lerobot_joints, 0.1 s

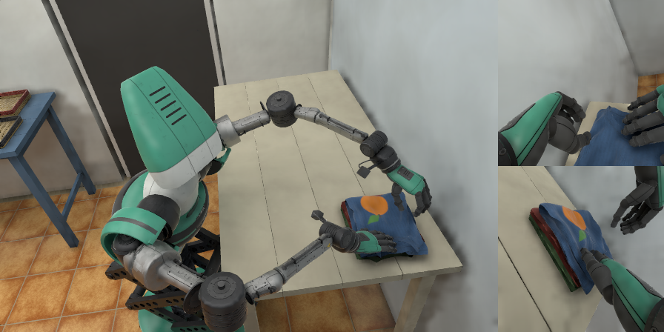R joints 112 24 -101 83 83 -45 17, 642 29 818, 6 -1 -100, 69 72 4, 31, tips 56 104 74, 27 144 96, 4 154 100, -17 145 97, -40 123 85. L joints 126 33 -110 66 101 -41 10, 758 146 929, 16 -8 -98, -90 40 -18, 27, tips 15 -26 124, 21 -68 125, 4 -68 125, -12 -68 122, -28 -70 109. Torso joints 128. Base. Camera 606 -648 1751, -29 71 -65, 95 29 -11
{"right_j1.pos": 112.2, "right_j2.pos": 24.1, "right_j3.pos": -100.8, "right_j4.pos": 82.5, "right_j5.pos": 82.9, "right_j6.pos": -44.8, "right_j7.pos": 16.6, "right_grip.pos": 32, "right_thumb_x.pos": 55.7, "right_thumb_y.pos": 103.6, "right_thumb_z.pos": 74.3, "right_index_x.pos": 26.7, "right_index_y.pos": 143.8, "right_index_z.pos": 96.2, "right_middle_x.pos": 4.3, "right_middle_y.pos": 154.3, "right_middle_z.pos": 100.3, "right_ring_x.pos": -17.4, "right_ring_y.pos": 144.8, "right_ring_z.pos": 97.3, "right_little_x.pos": -40.1, "right_little_y.pos": 122.6, "right_little_z.pos": 85.0, "left_j1.pos": 125.6, "left_j2.pos": 33.1, "left_j3.pos": -110.1, "left_j4.pos": 66.4, "left_j5.pos": 101.4, "left_j6.pos": -40.9, "left_j7.pos": 9.6, "left_grip.pos": 28, "left_thumb_x.pos": 15.2, "left_thumb_y.pos": -25.9, "left_thumb_z.pos": 124.1, "left_index_x.pos": 21.0, "left_index_y.pos": -67.8, "left_index_z.pos": 125.0, "left_middle_x.pos": 3.8, "left_middle_y.pos": -67.7, "left_middle_z.pos": 125.0, "left_ring_x.pos": -12.4, "left_ring_y.pos": -68.0, "left_ring_z.pos": 121.7, "left_little_x.pos": -27.8, "left_little_y.pos": -69.8, "left_little_z.pos": 109.1, "t1.pos": 127.8, "forward.pos": 0.0, "left.pos": 0.0, "turn_left.pos": 0.0}

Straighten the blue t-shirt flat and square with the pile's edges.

{"right_j1.pos": 112.2, "right_j2.pos": 24.0, "right_j3.pos": -100.8, "right_j4.pos": 82.4, "right_j5.pos": 83.0, "right_j6.pos": -45.0, "right_j7.pos": 16.4, "right_grip.pos": 31, "right_thumb_x.pos": 55.8, "right_thumb_y.pos": 103.5, "right_thumb_z.pos": 74.4, "right_index_x.pos": 26.6, "right_index_y.pos": 143.1, "right_index_z.pos": 96.3, "right_middle_x.pos": 4.4, "right_middle_y.pos": 153.0, "right_middle_z.pos": 101.3, "right_ring_x.pos": -17.2, "right_ring_y.pos": 144.6, "right_ring_z.pos": 97.6, "right_little_x.pos": -39.8, "right_little_y.pos": 122.5, "right_little_z.pos": 85.1, "left_j1.pos": 123.6, "left_j2.pos": 41.7, "left_j3.pos": -105.0, "left_j4.pos": 72.4, "left_j5.pos": 106.0, "left_j6.pos": -39.9, "left_j7.pos": -2.9, "left_grip.pos": 28, "left_thumb_x.pos": 15.3, "left_thumb_y.pos": -25.7, "left_thumb_z.pos": 124.2, "left_index_x.pos": 20.9, "left_index_y.pos": -67.9, "left_index_z.pos": 125.0, "left_middle_x.pos": 3.8, "left_middle_y.pos": -67.6, "left_middle_z.pos": 125.0, "left_ring_x.pos": -12.4, "left_ring_y.pos": -68.5, "left_ring_z.pos": 121.8, "left_little_x.pos": -27.7, "left_little_y.pos": -70.4, "left_little_z.pos": 109.1, "t1.pos": 127.7, "forward.pos": 0.0, "left.pos": -0.1, "turn_left.pos": 0.0}
